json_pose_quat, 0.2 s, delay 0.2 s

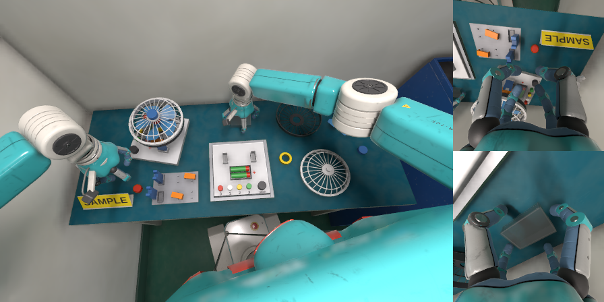R 542 -62 23, 5 -1 -100, 99 -13 5, 88, tips 0 -51 123, 51 0 123, 0 50 123, -51 0 123. L 401 323 181, 0 0 -100, -60 80 0, 35, tips 0 25 123, 24 0 124, 0 -24 123, -24 0 124. Base. Camera 168 91 694, 37 -9 -93, -29 -96 -2
{"right": {"position": [0.542, -0.062, 0.023], "rotation": [0.021, 0.750, 0.661, 0.014], "gripper": 0.088, "thumb": [0.000, -0.051, 0.123], "index": [0.051, 0.000, 0.123], "middle": [0.000, 0.050, 0.123], "ring": [-0.051, 0.000, 0.123]}, "left": {"position": [0.401, 0.323, 0.181], "rotation": [0.002, -0.315, 0.949, 0.001], "gripper": 0.035, "thumb": [0.000, 0.025, 0.123], "index": [0.024, 0.000, 0.124], "middle": [0.000, -0.024, 0.123], "ring": [-0.024, 0.000, 0.124]}, "base": [0.000, 0.000, 0.000]}

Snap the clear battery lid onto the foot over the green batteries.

{"right": {"position": [0.542, -0.062, 0.021], "rotation": [0.021, 0.750, 0.661, 0.015], "gripper": 0.057, "thumb": [0.000, -0.036, 0.123], "index": [0.039, 0.000, 0.123], "middle": [0.000, 0.035, 0.123], "ring": [-0.039, 0.000, 0.123]}, "left": {"position": [0.401, 0.322, 0.181], "thumb": [0.000, 0.025, 0.124]}, "base": [0.000, 0.000, 0.001]}
